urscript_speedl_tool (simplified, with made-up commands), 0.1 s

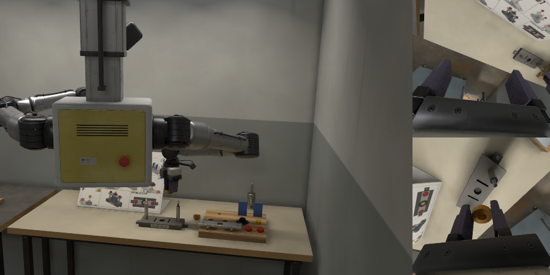R -137 589 1720, 0 100 0, 56 0 -83, 32. L -530 376 1806, 0 100 0, 99 0 12, 94. Base. Camera 760, 1 20 98, 100 -3 0

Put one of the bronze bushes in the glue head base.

right: speedl(in_tool([-0.056, -0.041, 0.202, 0.02, -0.02, -0.10]), a=5)
right: rq_move(255)
left: speedl(in_tool([0.000, 0.000, 0.000, 0.00, 0.00, 0.00]), a=5)
left: rq_move(0)
set_base([0.000, 0.000, 0.00])
